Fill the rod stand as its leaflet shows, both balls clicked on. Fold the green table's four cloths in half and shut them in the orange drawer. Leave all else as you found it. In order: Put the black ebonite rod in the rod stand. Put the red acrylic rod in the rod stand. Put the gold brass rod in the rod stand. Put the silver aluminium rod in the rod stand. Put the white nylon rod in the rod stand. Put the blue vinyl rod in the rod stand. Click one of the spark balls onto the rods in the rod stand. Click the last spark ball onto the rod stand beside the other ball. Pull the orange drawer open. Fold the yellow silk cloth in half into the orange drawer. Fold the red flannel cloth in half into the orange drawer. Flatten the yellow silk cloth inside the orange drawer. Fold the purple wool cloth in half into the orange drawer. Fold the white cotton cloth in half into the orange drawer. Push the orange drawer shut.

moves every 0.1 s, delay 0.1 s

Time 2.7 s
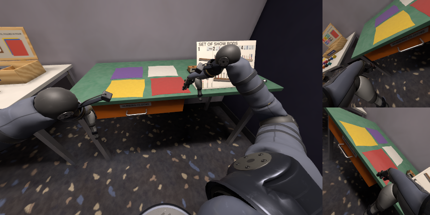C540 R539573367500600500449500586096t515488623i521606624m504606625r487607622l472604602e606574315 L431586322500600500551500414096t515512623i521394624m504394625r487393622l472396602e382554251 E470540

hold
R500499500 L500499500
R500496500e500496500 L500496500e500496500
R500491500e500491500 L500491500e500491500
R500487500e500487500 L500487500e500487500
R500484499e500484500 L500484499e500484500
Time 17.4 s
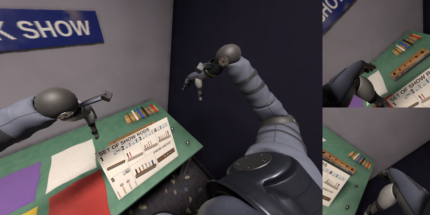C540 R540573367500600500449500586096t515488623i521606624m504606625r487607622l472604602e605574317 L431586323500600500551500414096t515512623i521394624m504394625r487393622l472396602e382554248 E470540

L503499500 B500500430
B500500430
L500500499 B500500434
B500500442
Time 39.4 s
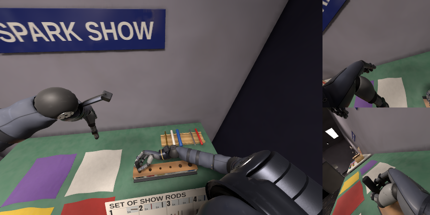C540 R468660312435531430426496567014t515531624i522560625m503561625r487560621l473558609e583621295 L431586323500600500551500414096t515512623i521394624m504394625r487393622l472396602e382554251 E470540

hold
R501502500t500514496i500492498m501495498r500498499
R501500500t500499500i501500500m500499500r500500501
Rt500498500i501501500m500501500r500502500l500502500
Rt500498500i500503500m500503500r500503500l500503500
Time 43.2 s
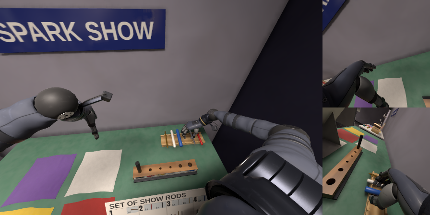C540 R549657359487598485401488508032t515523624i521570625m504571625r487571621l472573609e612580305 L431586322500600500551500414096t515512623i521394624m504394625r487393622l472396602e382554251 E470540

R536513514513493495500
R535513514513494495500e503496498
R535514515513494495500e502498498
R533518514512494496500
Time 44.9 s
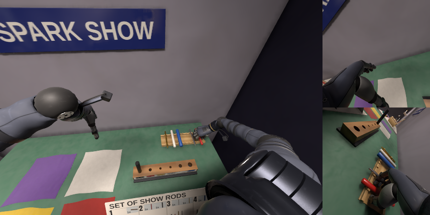C540 R575680372498599516401500490028t515525624i521568625m504568625r487569621l472571609e606593303 L431586322500600500551500414096t515512623i521394624m504394625r487393622l472396602e382554251 E470540

Rt500505500i500495500m500495500r500495500l500495500
Rt500504500i500495500m500495500r500495500l500494500
Rt500504500i500495500m500495500r500495500l500494500
Rt500504500i500495500m500495500r500495500l501494500
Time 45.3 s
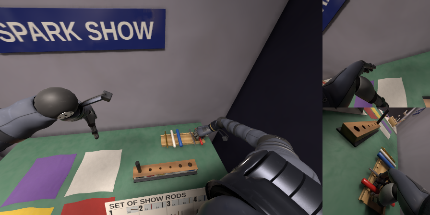C540 R575680372498599516401500490016t515531624i521562625m504562626r487562621l472564609e606593303 L431586322500600500551500414096t515512623i521394624m504394625r487393622l472396602e382554251 E470540

Rt500504500i500495500m500495500r500495500l501494500
Rt499500500i500495500m500494500r500498500l500494500
Ri500495500m500500499r500501500l500494500
Rt500508498i500497499m500498499r501499500l500497500
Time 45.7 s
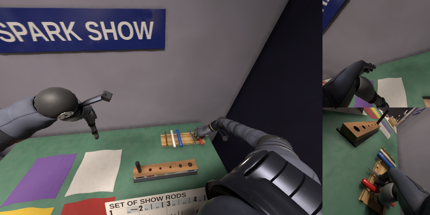C540 R575680372498599516401500490011t515531625i521557626m504557626r487559622l472556610e606593303 L431586322500600500551500414096t515512623i521394624m504394625r487393622l472396602e382554251 E470540

Rt502521493i499493496m500495497r501497499
Rt503530488i499487494m500491496r501496499
Rt504531486i499485493m500490495r500495498
hold
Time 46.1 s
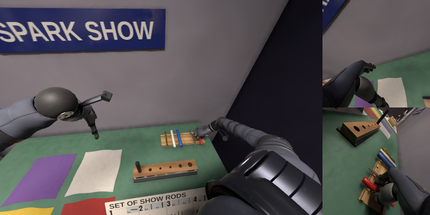C540 R575680372498599516401500490006t515536624i521556625m504558625r488559622l472554610e606593303 L431586322500600500551500414096t515512623i521394624m504394625r487393622l472396602e382554251 E470540

Rt503528487r500494498
R501500500500500500500i499485494
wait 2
R501489500
R501476500
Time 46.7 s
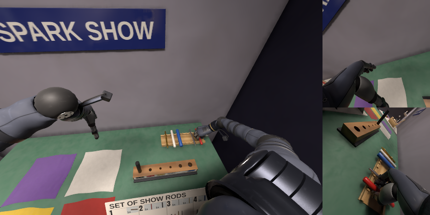C540 R575680372498599516401500489006t515537624i521556625m503558625r487559622l472554610e606593303 L431586322500600500551500414096t515512623i521394624m504394625r487393622l472396602e382554251 E470540

R501464499
R500458496t501526488i499483493m501490496e519461500
R497456494498501501500e517454502
R493459491495502502500e512455504
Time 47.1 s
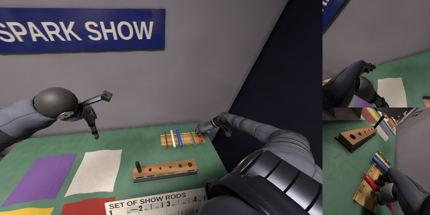C540 R575667371498599516401500490005t517537623i520557625m503557625r487556621l472554610e613581302 L431586322500600500551500414096t515512623i521394624m504394625r487393622l472396602e382554251 E470540

R485470490491504503500e505475504
R480482491488505505500e499495504
R478490491486506506500e497509501
R479492491485507505500e496512502
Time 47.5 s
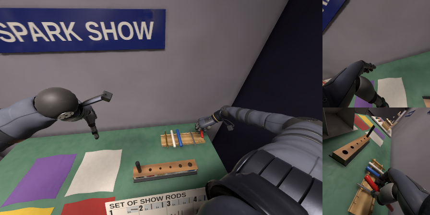C540 R569654367495600504400495495005t517537623i520557625m503557625r487556621l472554610e616570304 L431586322500600500551500414096t515512623i521394624m504394625r487393622l472396602e382554251 E470540

R479493491485507505500e495513503
R478494491485507506500t499526489
R478494491486507506500
R478494491486506505500
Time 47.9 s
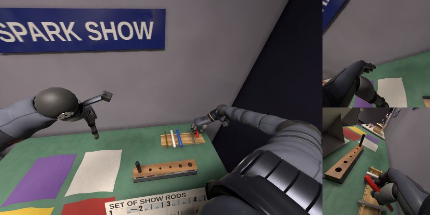C540 R560651362486598483401487507005t517537623i520557625m503557625r487556621l472554610e614575305 L431586322500600500551500414096t515512623i521394624m504394625r487393622l472396602e382554251 E470540

R478494492485506505500
R478494492485507506500
R478494491486507506500
R479494490486507505500
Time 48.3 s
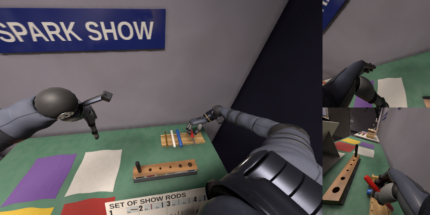C540 R550648358476590464404483520005t516537624i520557625m503557625r487556621l472554610e611580306 L431586322500600500551500414096t515512623i521394624m504394625r487393622l472396602e382554251 E470540

R478494490486507505500
R478494491486506506500
R478495491486506506500
R479496491485507505500
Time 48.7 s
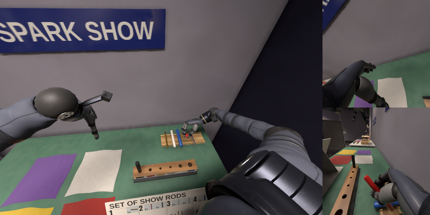C540 R540645353465579449408481533005t516537624i520556625m503557625r487556621l472554610e609585306 L431586322500600500551500414096t515512623i521394624m504394625r487393622l472396602e382554251 E470540

R478495490485507505500t498526488
R478495490486507505500e498505499
R479495490486507505500
R479495490486507506500
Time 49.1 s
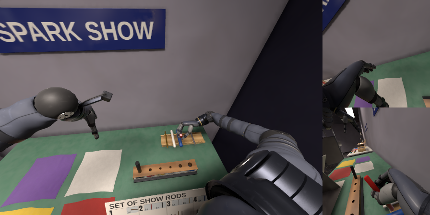C540 R531643349454564438413483546005t516537624i520556625m503557625r487556621l472554610e608588305 L431586322500600500551500414096t515512623i521394624m504394625r487393622l472396602e382554251 E470540

R478495490485506506500
R478495490485506505500e495518491
R478495490486507505500e495521487
R479496489486507505500e495521485
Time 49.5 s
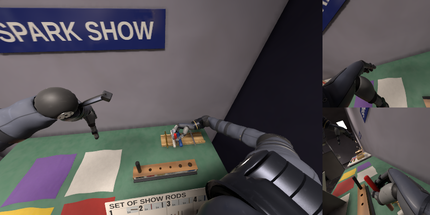C540 R521640344444545431419488557005t516537624i520556625m503557625r487556621l472554610e606593303 L431586322500600500551500414096t515512623i521394624m504394625r487393622l472396602e382554251 E470540

R478495489486507506500e494520486
R477495488486507506500e494520485
R474497483487506505500e495517485
R471500477489505504500e493519482
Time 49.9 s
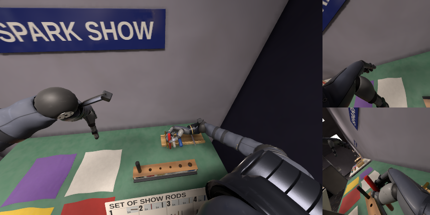C540 R511637339434525430426495567005t516537624i520556625m503557625r487556621l472554610e604602297 L431586322500600500551500414096t515512623i521394624m504394625r487393622l472396602e382554251 E470540

R469504473493503502500e491521480
R469507469e492517483
R470508468t497526488i500483492r501496498e494513488
R470509469e493512490
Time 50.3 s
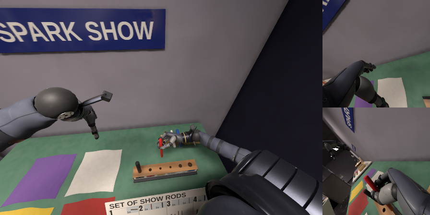C540 R498638328430515430429500571005t516537624i520556625m503557625r487556621l472554610e601610289 L431586322500600500551500414096t515512623i521394624m504394625r487393622l472396602e382554251 E470540

R473513472e491513490
R476516475e489513490
R483517483t498523490i499487495m501491496r501496498e489512492
R490516490t497517494i499490497m501493497r500497499e490509494
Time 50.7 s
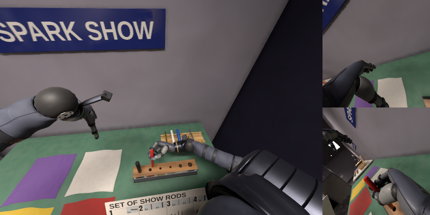C540 R486643316430515430430500571005t515536624i521555624m503557625r487557621l472554610e597616285 L431586322500600500551500414096t515512623i521394624m504394625r487393622l472396602e382554251 E470540

R496510496e494505497
R499504499i499489496e498502499
Rt498519493e500500501
Ri500491496
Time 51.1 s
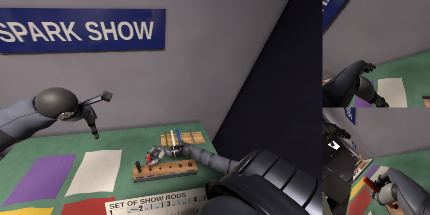C540 R484648313430515430429500571006t514535624i521555625m504557625r487557621l472554610e594618283 L431586322500600500551500414096t515512623i521394624m504394625r487393622l472396602e382554251 E470540

hold
R499501500502500500500
R499503499504500499500
R499504499505500499500t505514494i499493498r501499500l500499500
